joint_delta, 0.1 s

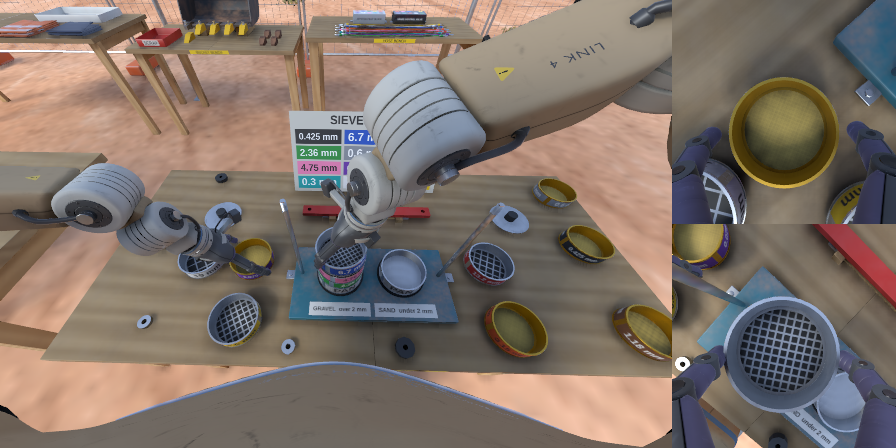R joints 116 -1 -104 113 -63 1 -105, 334 -8 148, 21 17 -96, 64 -77 0, 100, tips 0 -60 146, 0 56 147. L joints 93 52 -112 127 -50 -24 -154, 368 228 43, 31 -26 -92, -64 -76 0, 120, tips 0 68 146, 0 -68 147. Torso joints 468. Base. Camera 98 3 544, 59 1 -80, 2 -100 0

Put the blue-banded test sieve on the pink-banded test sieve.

R492498493499504490498486t500521501i500469499 L493495477490530488483500t500500500i500499500 B500500500
